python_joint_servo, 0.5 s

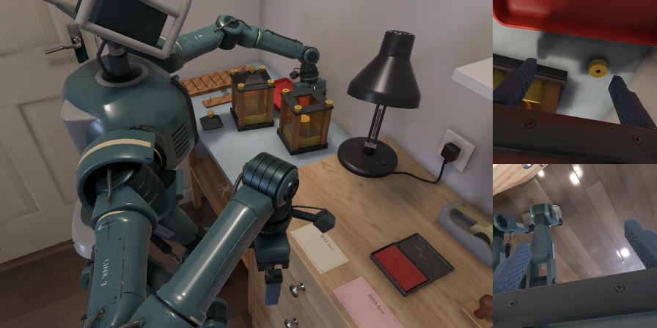R joints 113 91 -87 135 -72 109 -134, 269 -349 1033, 0 -1 -100, 0 -100 1, 110. L joints 89 47 -118 50 129 -65 94, 569 405 818, 7 -30 -95, 98 22 0, 86. Torso joints 360. Base. Camera 191 -708 1597, 9 74 -67, 99 -13 0
right.servo_j([1.973, 1.594, -1.524, 2.353, -1.251, 1.898, -2.333])
right.gripper.move(0.110)
left.servo_j([1.554, 0.822, -2.059, 0.866, 2.243, -1.142, 1.640])
left.gripper.move(0.086)
torso.move(0.360)
base.move(0.000, 0.000, 0.000)

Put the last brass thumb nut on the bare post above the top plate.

left.servo_j([1.496, 0.800, -2.039, 0.820, 2.252, -1.121, 1.609])
